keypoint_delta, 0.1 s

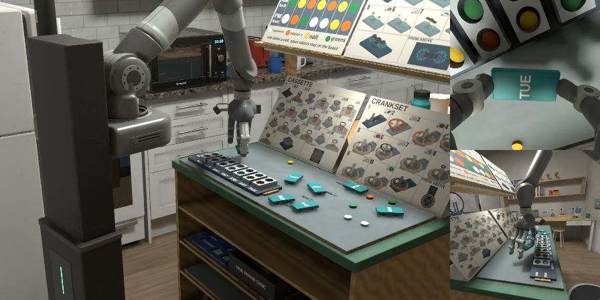R 60 620 1887, 0 100 0, -11 0 99, 67, tips 0 -46 174, 30 94 176, 0 44 176, -30 95 176. Base. Camera 702, 0 32 95, 100 0 0

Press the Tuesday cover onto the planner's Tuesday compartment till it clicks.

R486500497523500522474500476t500529492i500500500m500457485r500500500 B500500500
